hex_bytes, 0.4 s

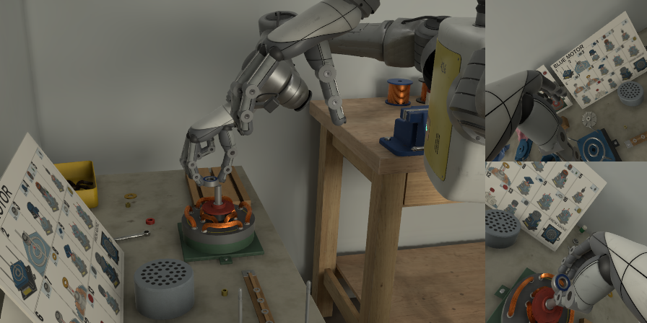R -63 417 1027, -1 100 -1, -98 -1 -19, 27, tips 15 28 134, 26 71 135, 7 71 135, -11 47 60. L 60 191 669, 0 100 0, 97 0 24, 104, tips 9 10 133, 25 -112 135, 6 -113 135, -11 -113 131. Base. Camera 566, 0 35 94, 100 0 0

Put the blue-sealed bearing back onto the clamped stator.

78074C80A800800800E17800800800800800800800800800800800800800800800800800800000800800800800800800800800800800800800800800800
